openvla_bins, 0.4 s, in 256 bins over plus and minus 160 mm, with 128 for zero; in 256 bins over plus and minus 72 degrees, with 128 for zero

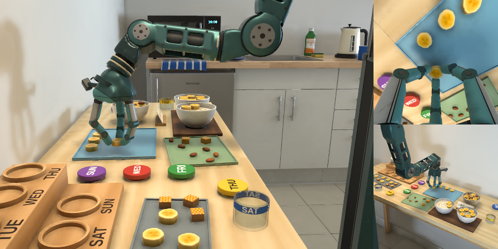R -165 32 825, -1 96 26, 88 -12 46, 24, tips 0 -21 153, 18 10 152, -17 10 152. Base. Camera 1109, 0 -96 -26

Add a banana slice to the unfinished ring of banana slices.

171 79 169 121 159 143 16 128 128 128 128 128 128 128 128 128 128 128 128
